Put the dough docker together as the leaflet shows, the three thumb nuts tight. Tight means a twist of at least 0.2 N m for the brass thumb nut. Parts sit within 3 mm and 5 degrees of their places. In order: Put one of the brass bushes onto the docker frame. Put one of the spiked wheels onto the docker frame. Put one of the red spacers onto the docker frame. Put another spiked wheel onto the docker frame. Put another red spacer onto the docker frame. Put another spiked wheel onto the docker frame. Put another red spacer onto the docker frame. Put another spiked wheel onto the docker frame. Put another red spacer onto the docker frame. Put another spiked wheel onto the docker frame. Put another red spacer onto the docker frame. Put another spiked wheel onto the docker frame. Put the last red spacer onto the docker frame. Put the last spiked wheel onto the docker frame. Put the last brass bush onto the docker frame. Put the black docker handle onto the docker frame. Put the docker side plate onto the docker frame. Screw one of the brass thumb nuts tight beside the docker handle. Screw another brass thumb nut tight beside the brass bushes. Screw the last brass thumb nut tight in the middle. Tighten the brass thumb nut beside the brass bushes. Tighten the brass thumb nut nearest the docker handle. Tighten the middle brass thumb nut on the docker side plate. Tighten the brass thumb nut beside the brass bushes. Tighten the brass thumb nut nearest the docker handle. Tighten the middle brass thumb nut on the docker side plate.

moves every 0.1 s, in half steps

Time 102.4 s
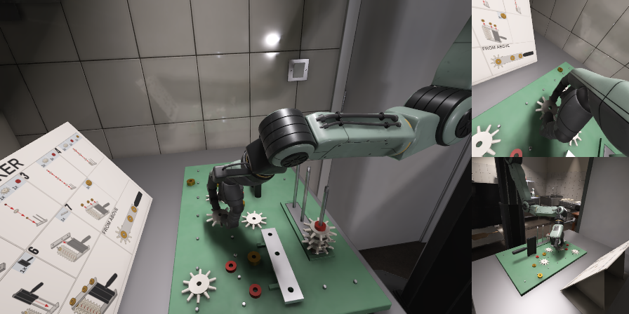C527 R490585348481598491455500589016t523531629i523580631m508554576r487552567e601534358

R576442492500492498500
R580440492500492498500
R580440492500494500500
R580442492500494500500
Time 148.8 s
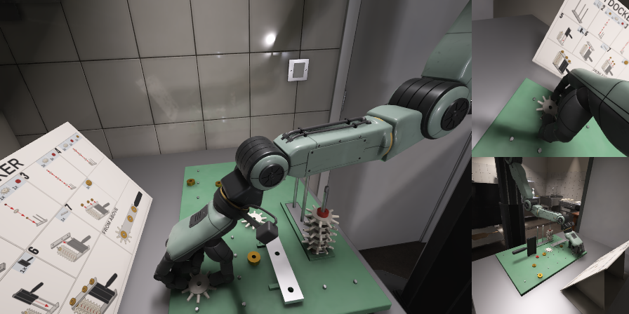C527 R480597317501599490400500492023t522527629i522586630m508552589r487548580e590529356

R500500500
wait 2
Rt500503500i500497500
Rt500505500i500496500
Ri500496500
Ri500496500
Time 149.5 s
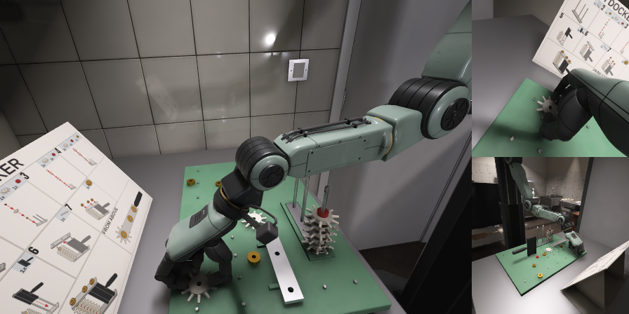C527 R480597317501599490400500492018t522530629i523583630m508553590r487549580e590529356

Rt500497500i500496500
Ri500496501
Ri500496500
Rt501500500i500499500
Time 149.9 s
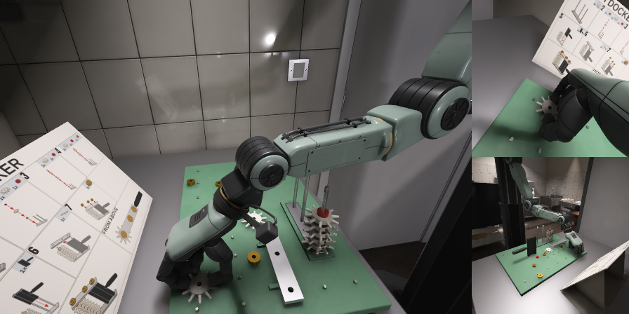C527 R480597317501599489400500492018t522528629i523578631m508553590r487549580e590529356

Rt500503499i500499499m500500499r500500499
Rt501506499i501497499m500499496r500500496
Rt500507498i501495498
Rm500500496r500500496
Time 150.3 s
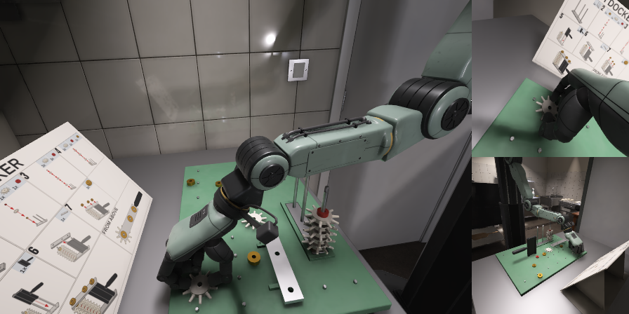C527 R480597317501599489400500492016t523530629i524579631m508552586r487549576e590529356

Ri501493497m500500496r500500497
Rt500505498m500500496r500500497
Rm500500496r500501497
hold
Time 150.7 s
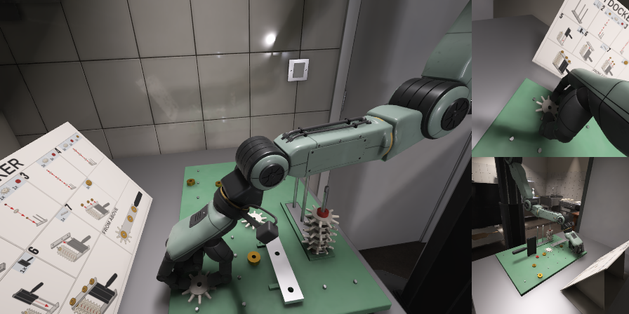C527 R480597317501599489400500492016t523531629i523579631m508552582r487549573e590529356

Rm500500496r500501497
R500494500
R500478500m500501497r500501497
R512460504
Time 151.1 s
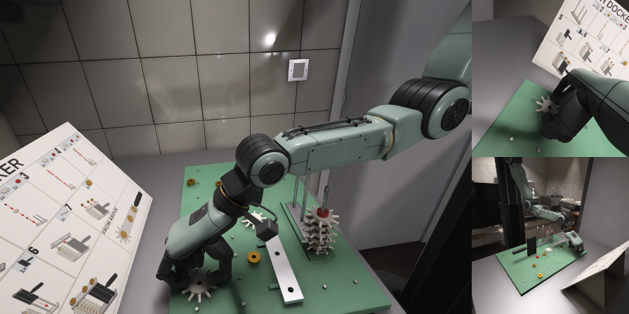C527 R480596317501599490400500492016t523531629i523579631m508552578r487550570e591529356

R532446512
R552440520m500501499r500501499
R564436524
R568438526
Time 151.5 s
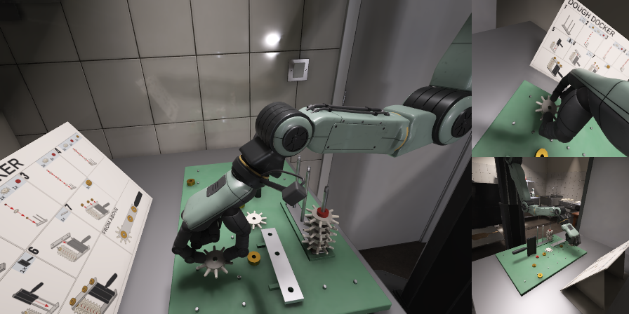C527 R490582320500599490400499492016t523531629i523579631m508554576r487551568e601534360

R572438528
R574438530
R576438530
R576438528
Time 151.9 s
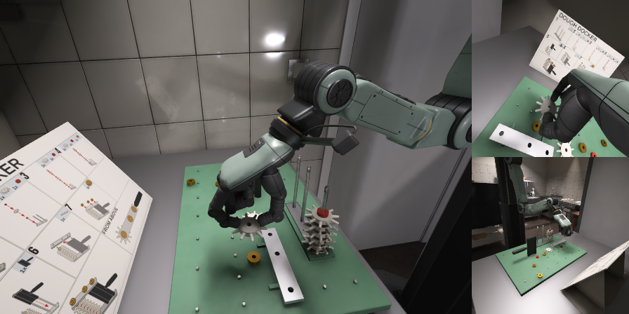C527 R506569327500599489400499492017t523531629i523579631m508554576r487551568e614539364

R576438528
R574440530
R574444530
R570448528
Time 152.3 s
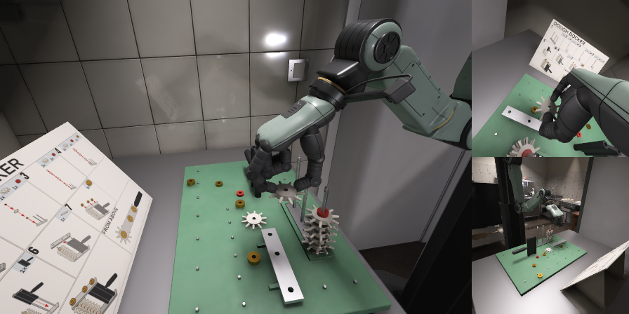C527 R523555333500599489400499492017t523531629i523579631m508554576r487551568e625541368

R560458524
R546472518
R530490512
R518500506
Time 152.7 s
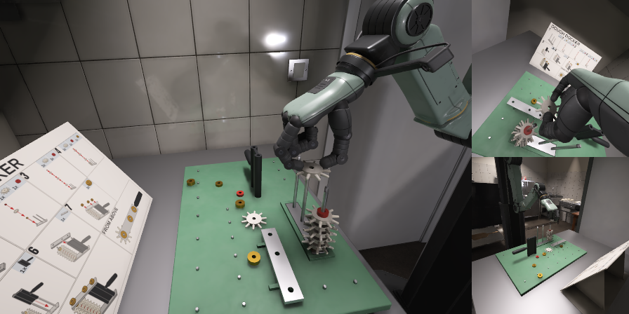C527 R533549338500599489400499492017t523531629i523579631m508554576r487551568e631542370

R510502502
hold
hold
R500500500
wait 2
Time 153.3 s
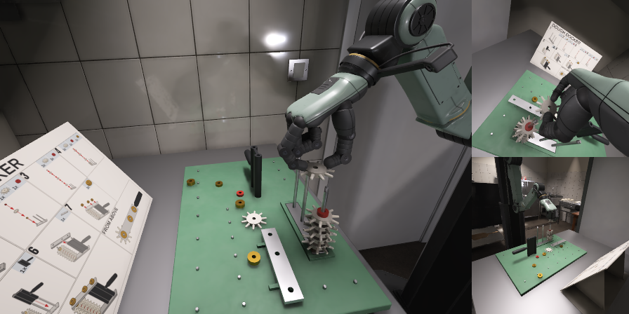C527 R534549338501599490400500492017t523531629i523579631m508554576r487551568e632542370

R506506500
R510510498
R516512496
R520516496
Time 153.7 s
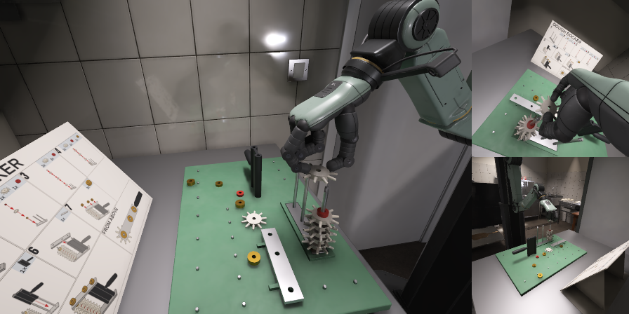C527 R536551337501599490400500492017t523531629i523579631m508554576r487551568e634542371

R520518496
R518516496
R512512498
R508508498
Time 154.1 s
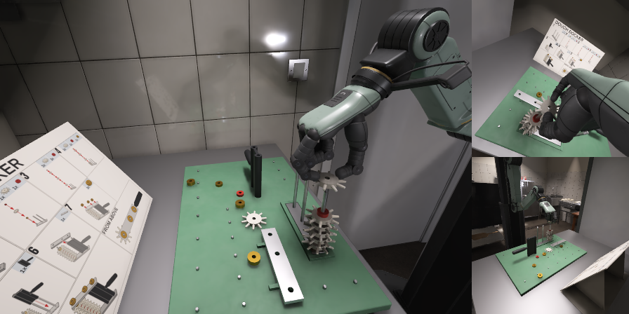C527 R540554337501599490400500492017t523531629i523579631m508554576r487551568e640542372

R504508498
R502508500
R500510500
R500510500
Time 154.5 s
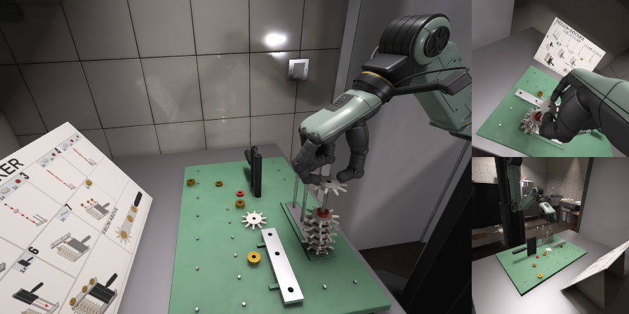C527 R541557336501599490400500492017t523531629i523579631m508554576r487551568e641542373

R500506500
R500502500
hold
hold
R500518500
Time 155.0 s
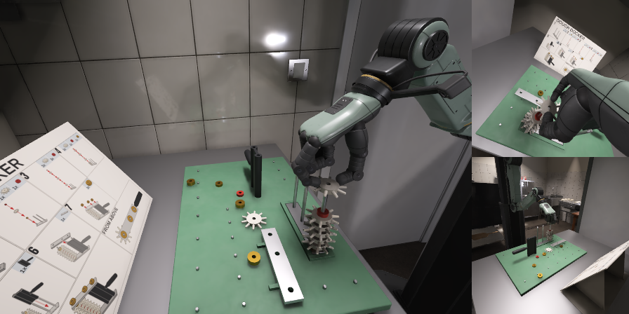C527 R541557336501599490400500492017t523531629i523579631m508554576r487551568e642542373

R500532500
R502524500
hold
hold
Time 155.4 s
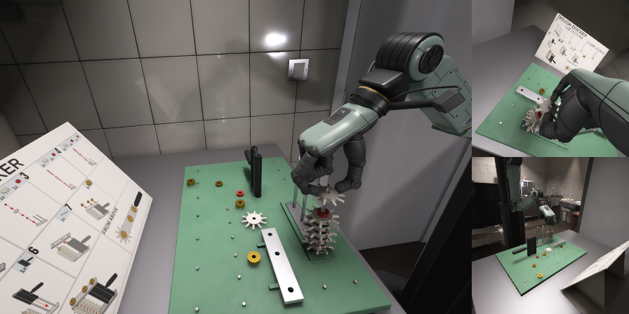C527 R541562336501599490400500492016t523531629i523579631m508554576r487551568e644542373

hold
R500522500
R500542500
R500542500
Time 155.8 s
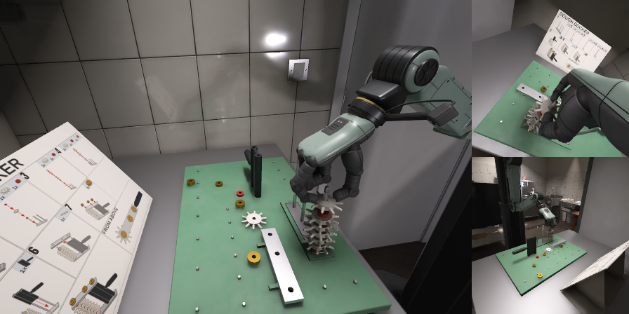C527 R541568336501599490400500492016t523531629i523579631m508554576r487552568e646542374

R500532500
R500518500
hold
hold
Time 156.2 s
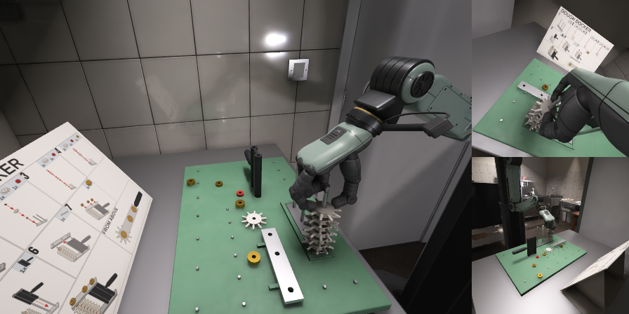C527 R541571336501599489400500492016t523531629i523579631m508554576r487551568e647542375

Rt499504498i500495499
R500498500t500501499i500498499
R500496500t500499500i500501500
R500492500
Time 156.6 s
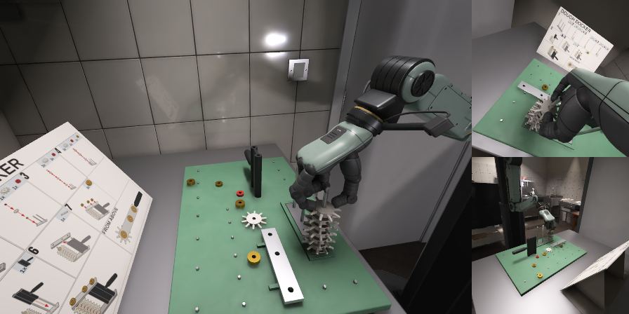C527 R541571336501599490400500492017t523531629i523579631m508554576r487552568e647542375

R500474500t500498500i500501500
R500452500t500497500i500504500m500499504r500498504
R500436500t500498500m500498508r500499506
R498430504m500498509r500499506
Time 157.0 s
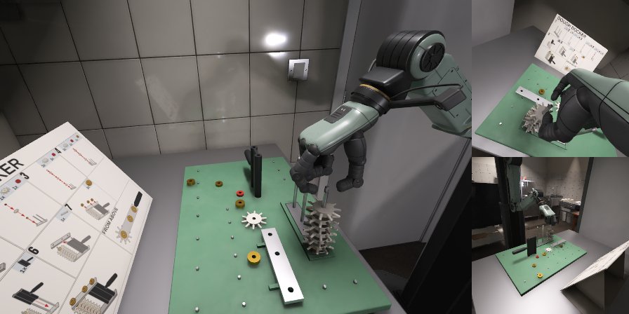C527 R541559336501599489400500492021t523528629i523583631m508552582r487550572e644542373

R486446516506508498500m500500507r500499507
R476466530510518494500m500501506r500499506
R468484536514526492500r500499504
R466496538516530492500t500501499r500499502
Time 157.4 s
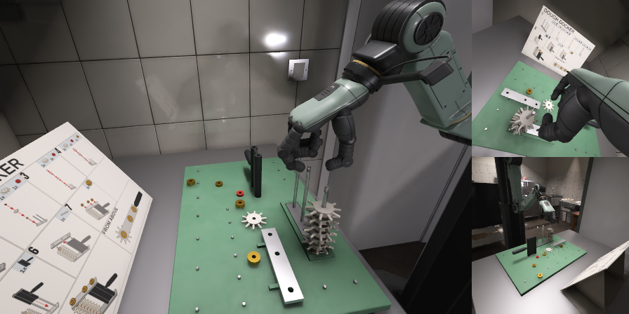C527 R535553343504600497400504507021t523528629i523584631m508553589r487549579e634542370

R468502536518530494500
R470502536518532494500
R472504534518532492500i499500500
R472508532518532492500
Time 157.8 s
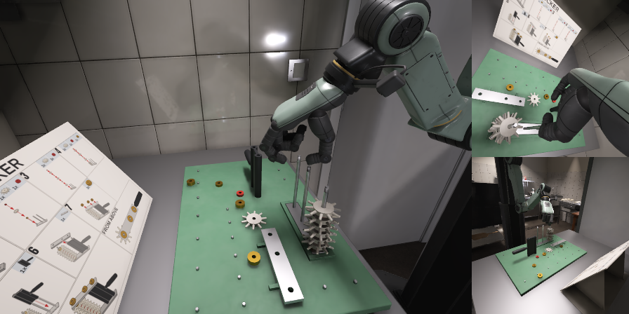C527 R529554352510599508405507531020t523529628i523584631m508553589r487548579e623541366

R472512532518532494500
R472512532516530494500
R472512532516530494500
R472514532518532494500
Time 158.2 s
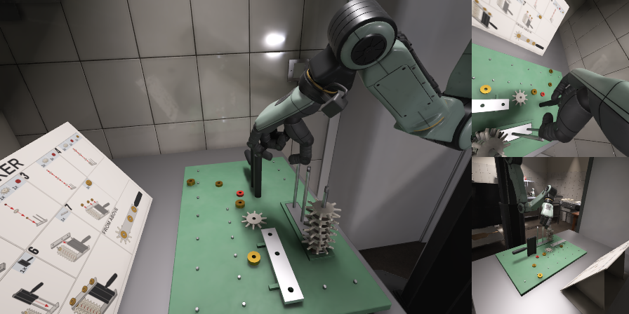C527 R523556359518597517416506554020t523529628i522584631m508553589r487548579e614539363

R472516532518532492500
R470518534518530492500
R468520538518530494500
R466522542516528494500
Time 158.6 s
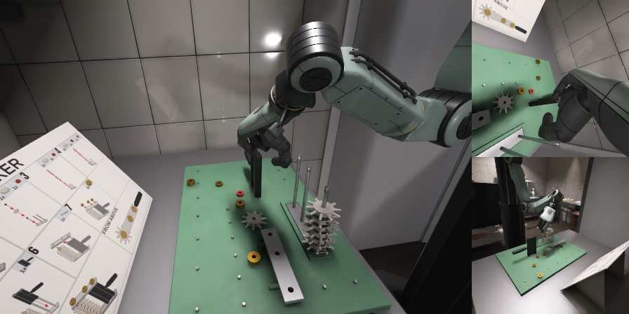C527 R518560366527593523429503571020t523529628i522584631m508553589r487548579e603535360

R458526554512520496500
R450532566506512498500
R448542572
R452554568
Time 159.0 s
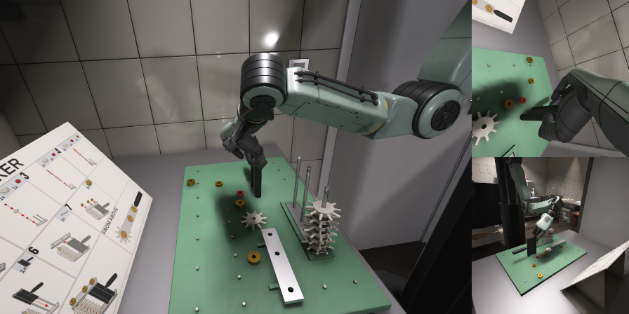C527 R506568382533591525438501578020t523529628i522584631m508553589r487548579e593531362

R466572548
R478584526
R492586510
R498578502
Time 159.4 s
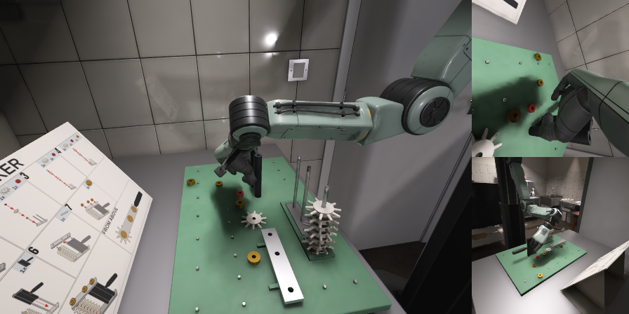C527 R502586387533591525438501578020t523529628i522584631m508553589r487548579e591530364

R502562498
R500544498500500502500
R500524500
R500506500
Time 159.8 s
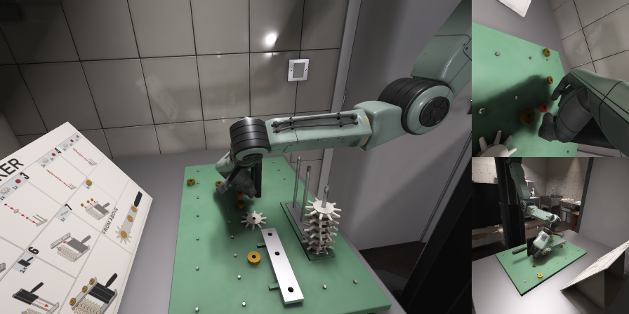C527 R502594387532591525438500578020t523529628i522584631m508553589r487548579e590530364

hold
hold
R500508498t499502500i500498499
R500516498t499501500i500499499
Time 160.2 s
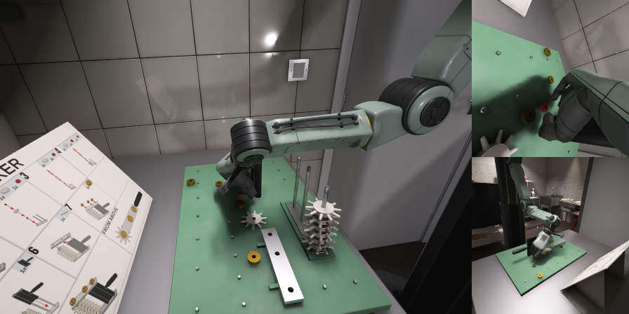C527 R502595387532591525438500578020t522529628i523583631m508553589r487548579e591530364

R500518498t500502500i500497499m500500499r500500499
R500514500t500501500i500499500m500500501r500501500
R500510500t501500500i500500501
R500508500t500502500i500498500m500499500
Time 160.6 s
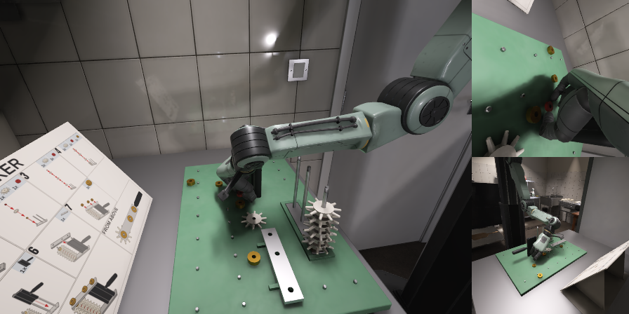C527 R502598387532591525438500578017t522531628i523582630m508553590r487549579e590529364

R500504500t500501500i500499500
Rr500499500
Rt500502499i500497499m500500499r500500499
Rt501504499i501495499m500500496r500500496
Rt500503499
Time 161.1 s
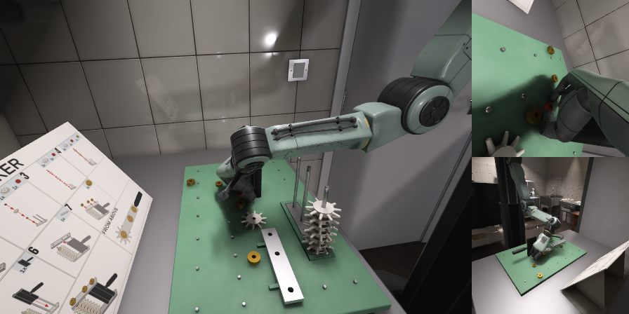C527 R502598387532591525438500578013t522533628i523579629m508552588r487549578e590529364

R500498500t500502500i500498500m500500496r500500496
R500494500t500501500i500498500m500500496r500500497
R500494500t500502500m500500496r500500497
Ri500498500m500500496r500501497
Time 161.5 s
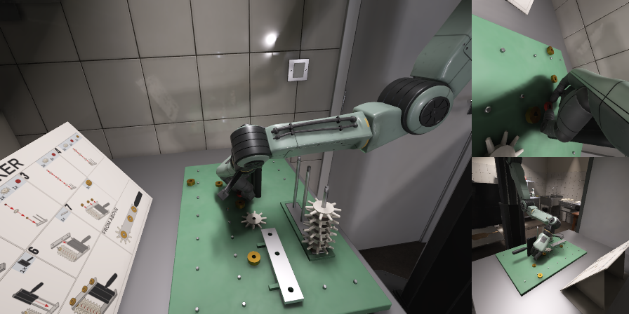C527 R502598387532591525438500578009t523536628i524576629m508552582r487549573e590530364

Rt500501501i500499501m500500508r500499506
Rt499503501i500497501
Ri500496501
Rt500503500i501496500
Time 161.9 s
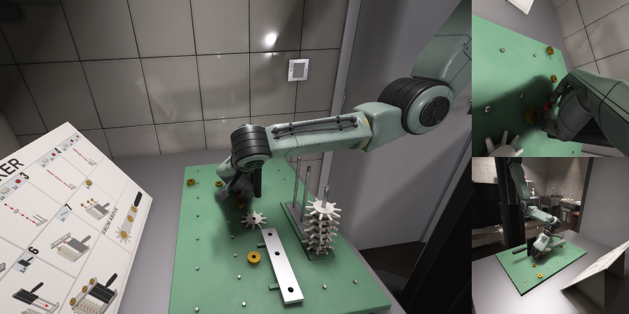C527 R502598387532591525438500578005t522539629i524573630m508552589r487548579e590530364

Rt500498500i500500499
Rt501501499i500498499m500500498r500501499
Rt501502499i500498499m500499496r500500496
Ri501497499
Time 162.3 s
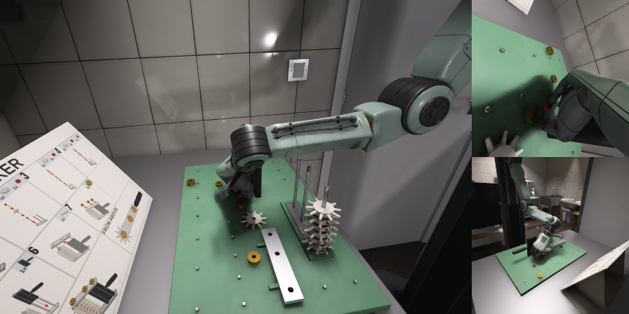C527 R502597387532591525438500578005t522538628i524572630m508552589r487548578e590530364

Rt500503499m500500496r500500496
Ri500496499m500500496r500500497
Rm500500496r500500497
R500498500m500500496r500501497
